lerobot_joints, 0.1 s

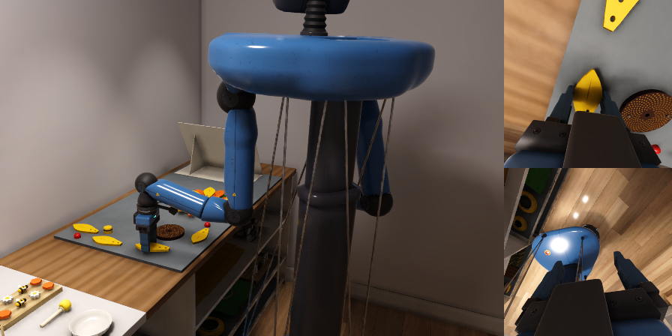R joints 0 -32 128 0 -96 0, 240 -215 768, 0 0 -100, 0 -100 0, 94. L joints 52 -8 114 0 -106 6, 265 453 785, 0 0 -100, 84 -54 0, 51. Torso joints 657. Base. Camera -1100 683 1527, 87 -39 -32, -40 -92 4
{"right_j1.pos": -0.3, "right_j2.pos": -31.9, "right_j3.pos": 128.2, "right_j4.pos": 0.0, "right_j5.pos": -96.2, "right_j6.pos": 0.2, "right_grip.pos": 100, "left_j1.pos": 52.0, "left_j2.pos": -8.3, "left_j3.pos": 114.2, "left_j4.pos": -0.1, "left_j5.pos": -105.7, "left_j6.pos": 5.6, "left_grip.pos": 54, "t1.pos": 657.4, "forward.pos": 0.0, "left.pos": 0.0, "turn_left.pos": 0.0}

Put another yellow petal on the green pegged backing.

{"right_j1.pos": -0.2, "right_j2.pos": -31.9, "right_j3.pos": 128.2, "right_j4.pos": 0.0, "right_j5.pos": -96.2, "right_j6.pos": 0.1, "right_grip.pos": 100, "left_j1.pos": 48.8, "left_j2.pos": -8.5, "left_j3.pos": 116.7, "left_j4.pos": -0.2, "left_j5.pos": -108.1, "left_j6.pos": 13.8, "left_grip.pos": 44, "t1.pos": 657.4, "forward.pos": -0.1, "left.pos": 0.1, "turn_left.pos": 0.0}
